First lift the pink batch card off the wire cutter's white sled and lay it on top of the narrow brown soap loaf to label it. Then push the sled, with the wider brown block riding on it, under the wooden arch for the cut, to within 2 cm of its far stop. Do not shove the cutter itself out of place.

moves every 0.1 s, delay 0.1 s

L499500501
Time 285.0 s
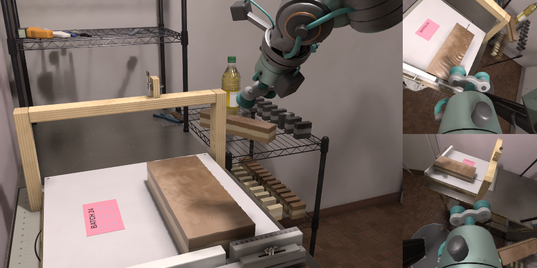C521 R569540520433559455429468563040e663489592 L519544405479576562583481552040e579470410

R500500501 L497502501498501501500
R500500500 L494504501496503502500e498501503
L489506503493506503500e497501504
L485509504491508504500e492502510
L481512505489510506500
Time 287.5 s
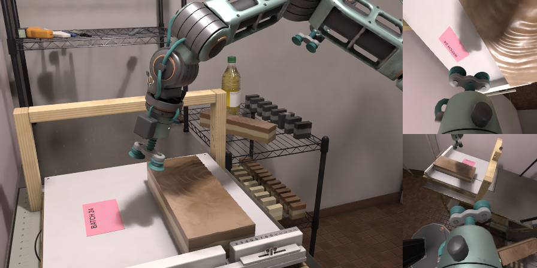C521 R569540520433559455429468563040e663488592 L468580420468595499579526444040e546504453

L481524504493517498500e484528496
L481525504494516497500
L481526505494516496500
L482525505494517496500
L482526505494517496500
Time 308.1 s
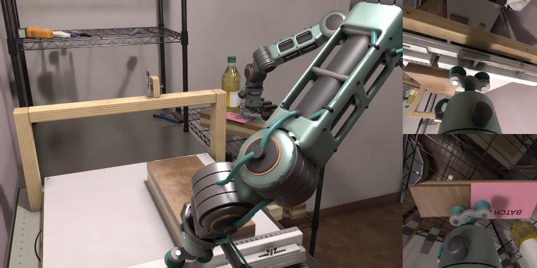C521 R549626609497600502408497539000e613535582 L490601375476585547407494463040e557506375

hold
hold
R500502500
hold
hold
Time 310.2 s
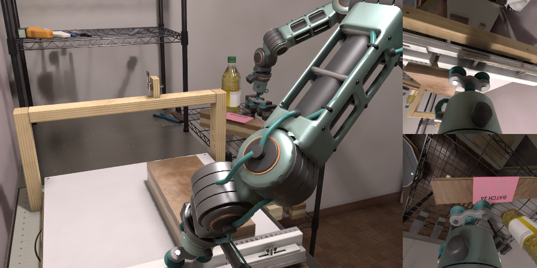C521 R552611607488599507409486539040e623518587 L490601375476585547407494463040e557506375

R500498494496503500500
R499496490493505500500
R499494485490508500500
R499493481488510500500
R499492480487511501500
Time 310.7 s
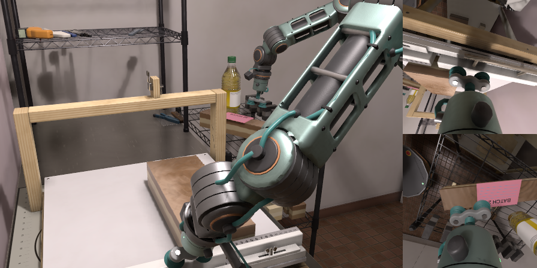C521 R552609602488599496413491549040e624519588 L490601375476585547407494463040e557506375

R499493479486511501500
R499493478485511501500
R499492479486511500500
R499492479486511500500
R499492479486511501500
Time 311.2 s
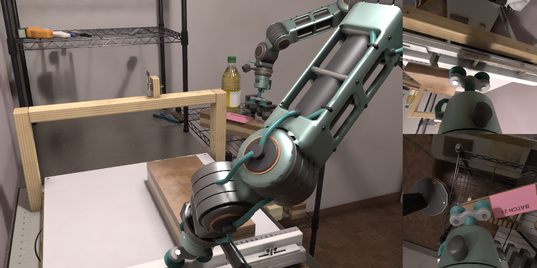C521 R551605590484595474426506567040e628521594 L490601375476585547407494463040e557506375

R499492479486511501500
R499492479485511500500
R499493479485511500500
R499492479486512501500
R499492479486511501500
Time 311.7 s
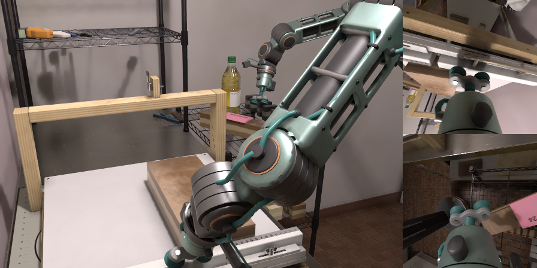C521 R550600578475585454441525577040e635526601 L490601375476585547407494463040e557506375

R498492479486511501500
R498493479486511500500
R498493479486511500500
R497493479486511501500
R496493479486511501500
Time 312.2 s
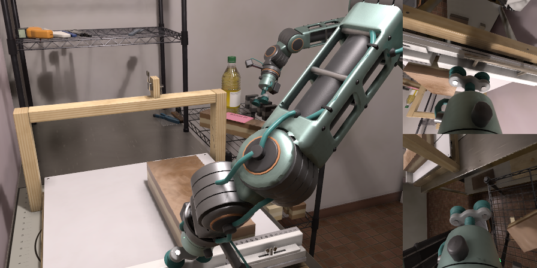C521 R549596566463571440458545579040e642535607 L490601375476585547407494463040e557506375

R495493479486512501500
R495494478485512501500
R494495478485511501500
R493495479486511501500
R491494479486511501500
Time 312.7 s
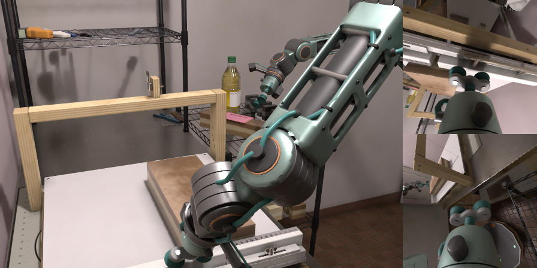C521 R546593555448553433474565572040e647546611 L490601375476585547407494463040e557506375

R490495479486511501500e499524500
R490495478486511501500e497526498
R490495478486511501500
R489496478486512501500
R488497478486512500500
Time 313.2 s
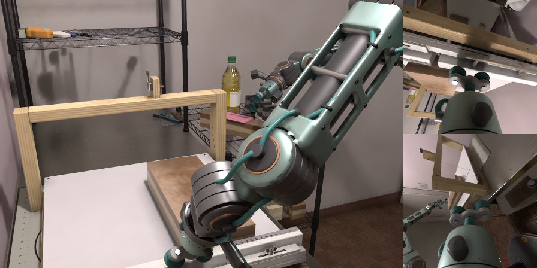C521 R540590543433534434487582556040e647558611 L490601375476585547407494463040e557506375

R487496478486511501500
R487496478486511501500
R487496478486511501500
R487496478486512501500
R487496478486512501500
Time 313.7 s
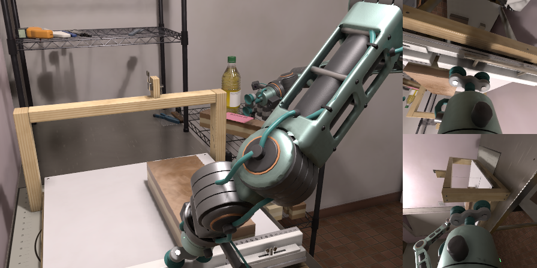C521 R533587531419517443496594534040e641570606 L490601375476585547407494463040e557506375

R488496478487511501500
R488496478487511501500
R488496479486511501500
R489497482488510500500
R492498485490508500500
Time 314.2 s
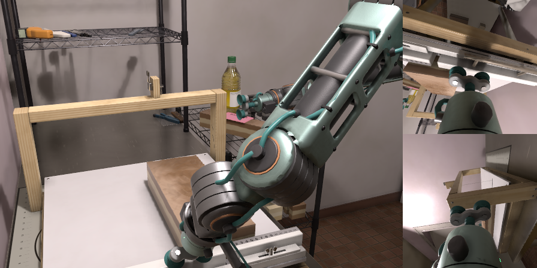C521 R526585519409504459500600509040e633582596 L490601375476585547407494463040e557506375

R494498489493506501500
R497498494496504501500
R499498498
hold
R500500500
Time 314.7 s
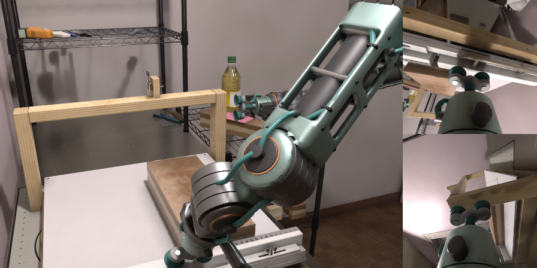C521 R523584515406500466500600500040e629588589 L490601375476585547407494463040e557506375

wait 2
R495501496500500500460 L496506502
R489501492 L492513504
R484501490 L491516504
R483502489 L493515505
R487501492 L495511508501500501500
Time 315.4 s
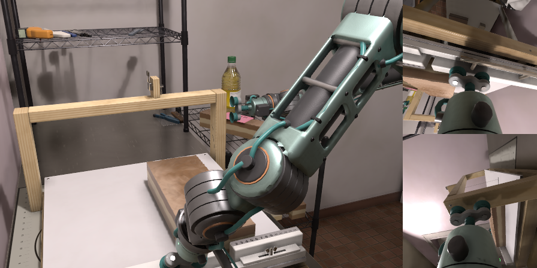C521 R519585512406500466500600500000e625588586 L487605376476585547407494463040e555510374

R491500495 L496506511502500501500
R492499497 L496503514503500501500
R492500498 L495501517504500502500
R493500498 L492501524506500502500
L488502528508500503500
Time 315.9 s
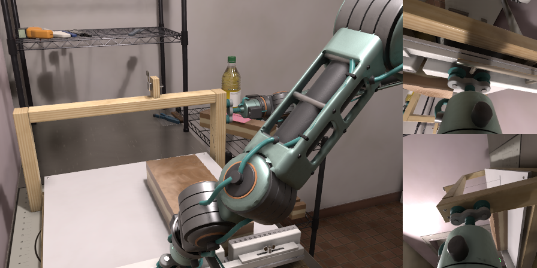C521 R514585509406500466500600500000e621587582 L485609382474582551407494463040e553514374

L486503531510499503500
R494500499 L487504529510499503500
L489504524508500503500
L492503517506500502500
L495503509
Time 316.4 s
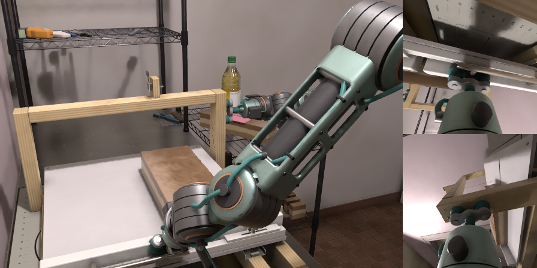C521 R514585509406500466500600500000e621587581 L480609397470572563408495462040e551520372

hold
hold
hold
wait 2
L497503499
L496503499
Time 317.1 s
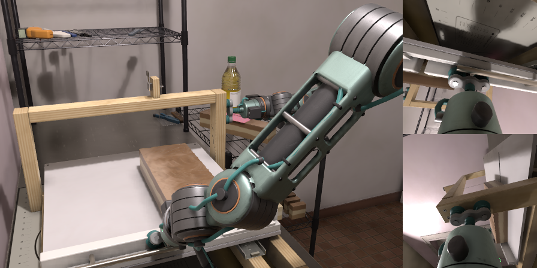C521 R514585509406500466500600500000e621587581 L479610399469570565408495462040e551521371

L497503499
hold
hold
L496502504501500500500
R496500499 L494502509
R497500499 L493502514501500500500
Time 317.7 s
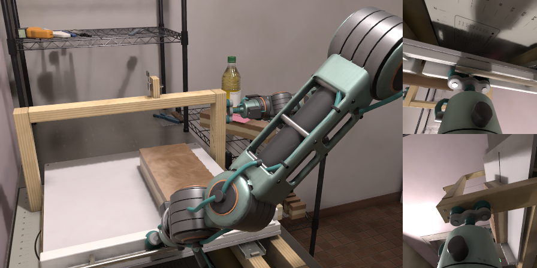C521 R514585509406500466500600500000e621587581 L478610400469569565408495462040e551522371

L491502518501500500500
R498500499 L491502519502500500500
L491501520
R499500499 L491502520502500500500
R499500499 L490502524502500500500
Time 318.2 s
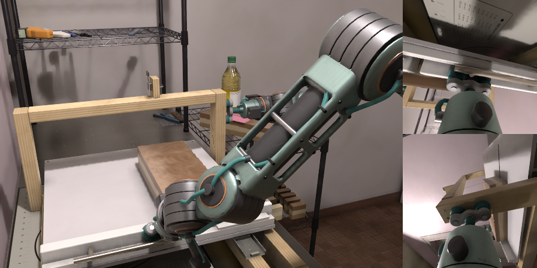C521 R514585509406500466500600500000e621587581 L475610407468567567408495462040e549522374

R499500499 L488504528
R499500499 L487504531502500500500
R499500500 L487504532
L487504531
L487504531
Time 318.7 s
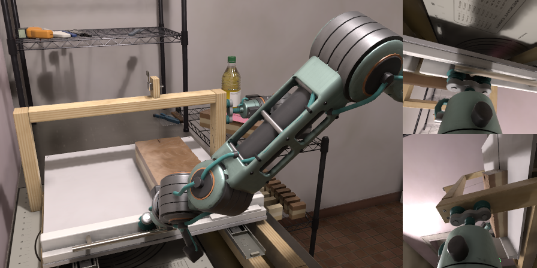C521 R514585509406500466500600500000e621588581 L472610416468565568408495462040e546524377

L487504531
L487504530
L488504529
L488504529
L487505530
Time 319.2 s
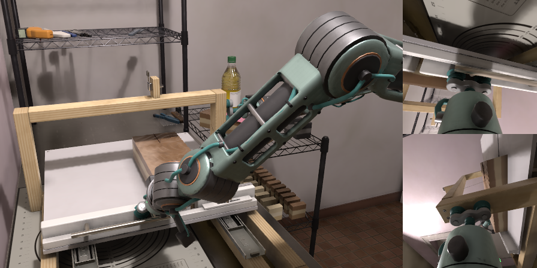C521 R514585509406500466500600500000e621588581 L469610426468565568408495461040e543524383

L487505530501500499500
L487505530
L487505530
L487505530
L487505529501500500500
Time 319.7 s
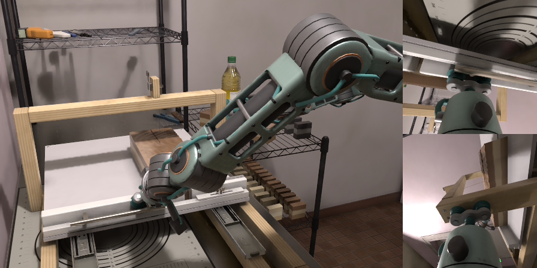C521 R514585509406500466500600500000e621588581 L465610436468565569408495461040e539525388

L488505528
L489505527
L489505526
L490505524e494508510
L490505522e494508510
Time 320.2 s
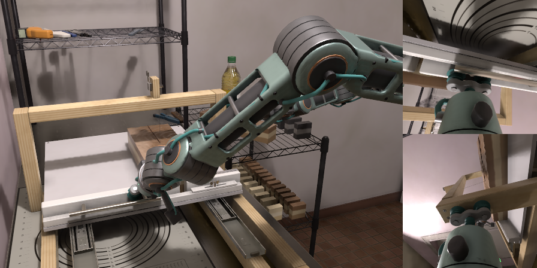C521 R514585509406500466500600500000e621588581 L462610444467564569408495461040e537526394

L491505520
L491505518
L492505517
L493505515
hold
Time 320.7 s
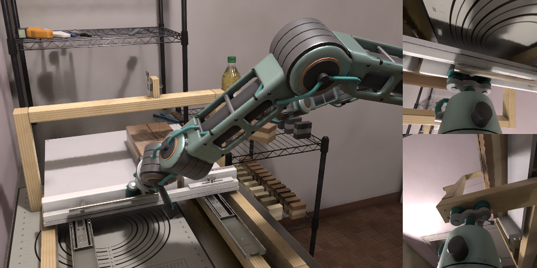C521 R514585509406500466500600500000e621588581 L461609448467564569408495461040e536527396

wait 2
L494505512
L493506514
L492506516
L492506517
L491506518
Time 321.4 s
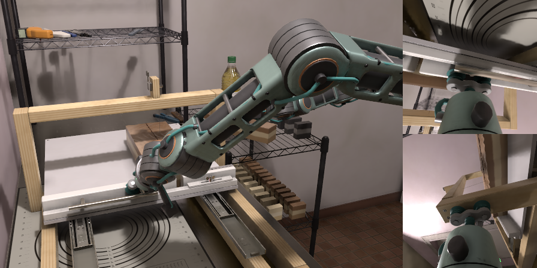C521 R514585509406500466500600500000e621588581 L460609450467564569408495461040e535528397

L491506520
L490506521
L490506523
L490506523
L489506524
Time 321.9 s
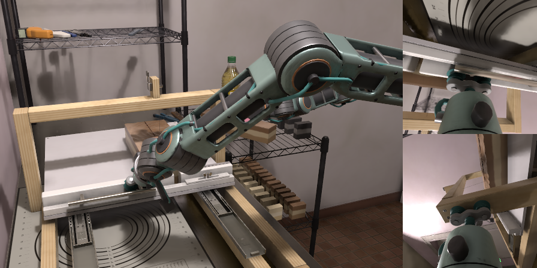C521 R514585509406500466500600500000e621588582 L459609455467564569408495461040e534529401

L489506523
L489506523
L489506523
L489506524
L489506523
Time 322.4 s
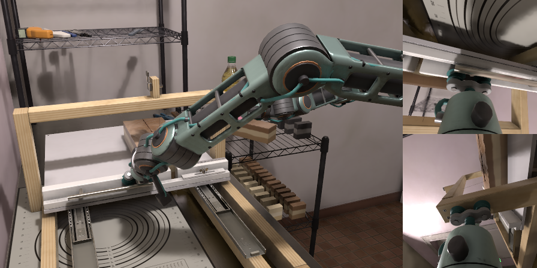C521 R514585509406500466500600499000e621588582 L456609461467564569408495461040e532530405

L490506523
L490506523
L489506523
R496503502499500499500 L498507501
hold
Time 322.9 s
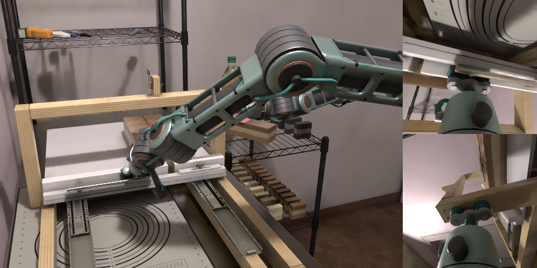C521 R514586510406500467501600500000e621588581 L454610467467564569408494461040e531532410

hold
hold
L498502502
hold
L497502504
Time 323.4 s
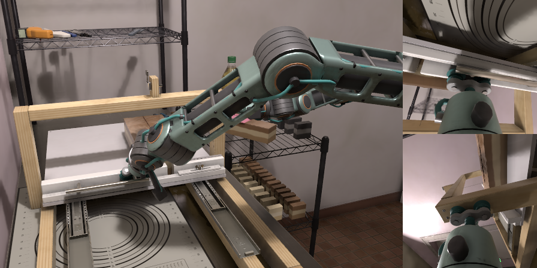C521 R514586510406500467500600500000e621588581 L454609466467564570408494462040e531531409

L496502509
L495502512
R498502501499500500500 L495503514
L494503515
R497501500 L493503516
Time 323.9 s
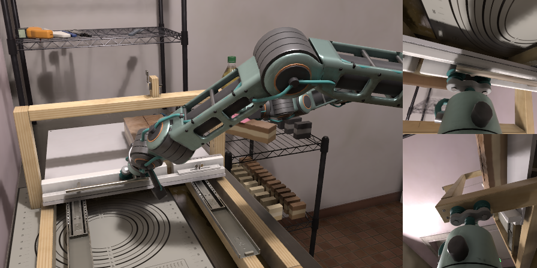C521 R514586510406500467500600500000e621588581 L454609468467564569408494462040e531532410

R498501500499501500500 L493504519
L492504521
L492504522
L492504522
L492504522
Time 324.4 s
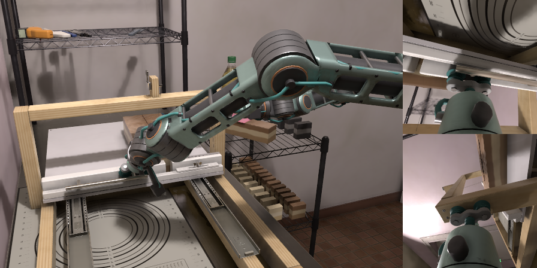C521 R514586510405500468500600500000e621588581 L453609471467564569408494462040e530533413

L492504521500500498500
L492505521
L492505521
R498501499 L492505519
L492505519
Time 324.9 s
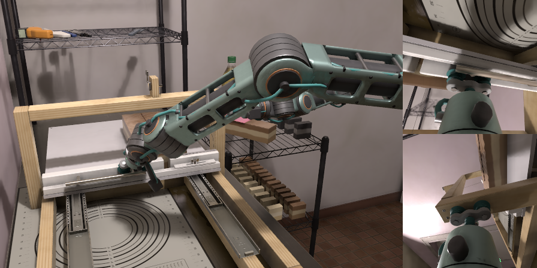C521 R514586510405500468500600500000e621588581 L451609476467564569408494462040e529535417

L492505520
L492505520
L492506520
L492506520500501498500
L492506520
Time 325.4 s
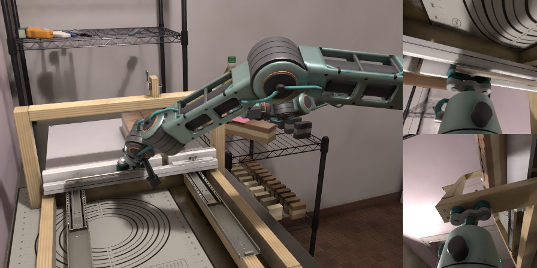C521 R514586510405500468500600500000e621588581 L449609481467564569408494462040e529537420

L492506520
L492506520
L492506520
L492507520
R498501498 L492507520
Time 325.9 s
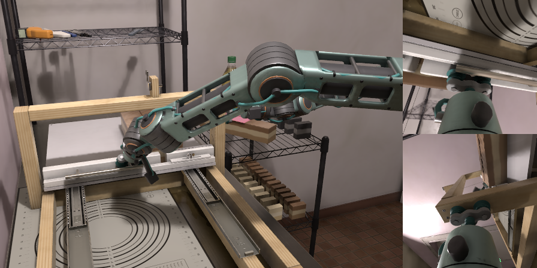C521 R514586510405500468500600500000e621588581 L448609486468564570407495463040e529540424

L492507520
L492507519
R497502501 L497503501500500500500
R500503498502499500500 L499499499
L500499497
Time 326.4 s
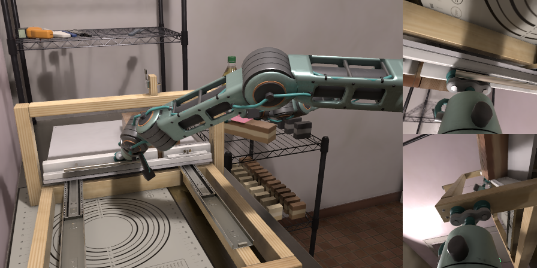C521 R513585511405500470501600497000e621588581 L446610491469564570407494464040e528542428

hold
hold
R501503494 L500504495
R502503492503499500500 L501505492500501499500
R503503490502500500500 L501507489500502498500
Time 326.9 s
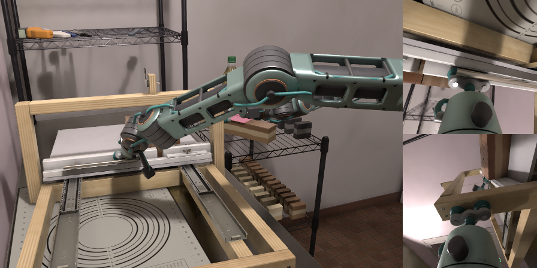C521 R513585511405500470500600499000e621588581 L446608491468564570407494463040e528542427

R503503488502500500500 L501508488500503498500
R503503487501501500500 L501509487500503499500
R504503488500502499500 L500509488501503499500
R503503489499502499500 L500509488501502498500
R502503492 L500507490
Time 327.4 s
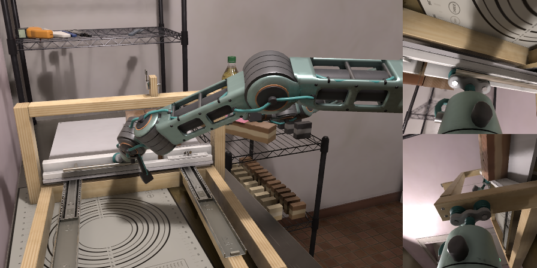C521 R514586507404500472499600504000e619588579 L447610487473564572405495468040e528545425

hold
hold
L498505498
R501503496
R501503497
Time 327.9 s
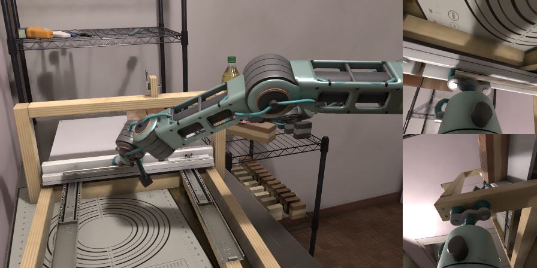C521 R514586505404500472499600505000e619589578 L447611485474564572405496469040e528545424

L498504498
R501503496 L499497497
R502503495 L499489495
L501484489
L505482480
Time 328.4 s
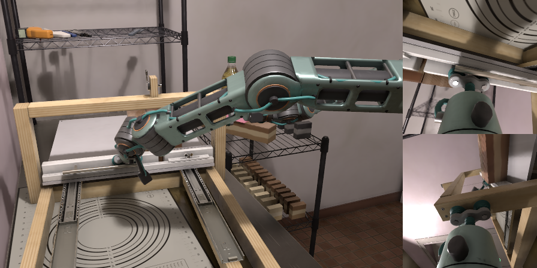C521 R514586505404500473499600505000e619589578 L447608484474564572405496469040e528543423

L508483471499500500500
L511485465496500500500
L516489460492500499500
L520492456488501499500
L522493452486500499500
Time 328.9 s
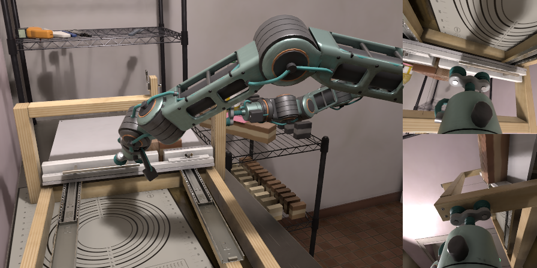C521 R514586505404500473499600505000e619589578 L453600466474570566405494469040e532527413

L523494451485500498500
L523495450485500498500
L523495451485500499500
L523497451485500499500
L523500451484500498500
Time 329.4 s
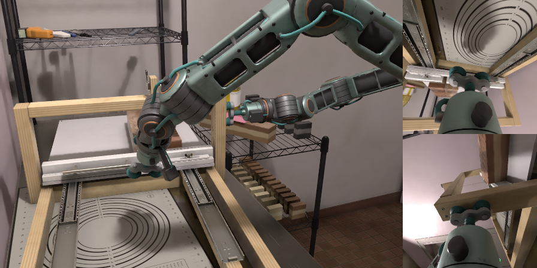C521 R514586505404500473499600505000e619589578 L466597440474585545405487471040e541507408

L523508452484500497500e511482506
L523516454484499497500e506489508
L522524457484499496500
L520529461484499496500
L517533468487499497500
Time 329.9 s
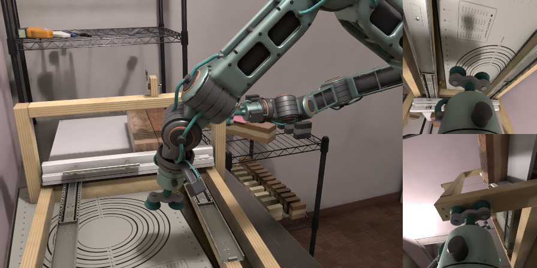C521 R514586505404500473499600505000e619589578 L478605416478596518405483474040e545499411

L515535475490499497500
L512536484
L509535492498500499500
L509533497
L510528499
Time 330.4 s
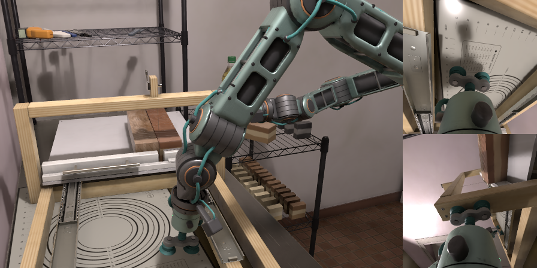C521 R514586505404500473499600505000e619589578 L485624407481598506404483475040e539507415

L513517501
L516506503
L515501503
L511500502
L509500502500500500500
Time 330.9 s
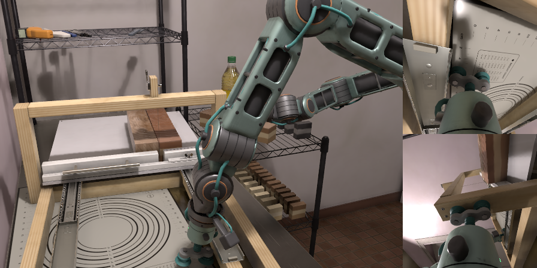C521 R514586505404500473499600505000e619589578 L492630408481598506405483475040e538510416

L509501502
R501503497498499499500 L511501502
R501503498498498499500 L513501502
R501503498499498499500 L514501502
R501503498498498499500 L514501501
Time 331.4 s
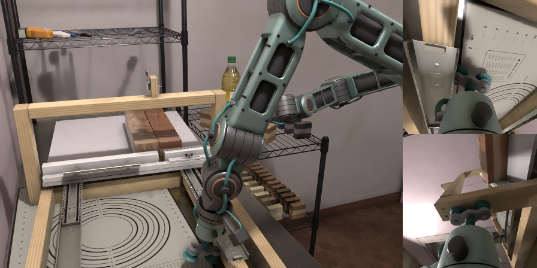C521 R514586507405500470499600504000e619588579 L496629410481598506405483475040e539508417

R501503497499498499500 L514502500
R501503497499498499500 L514502500
R501503497499498499500 L515501500
R502502496499498499500 L516501500
R502502496499498499500 L516502499
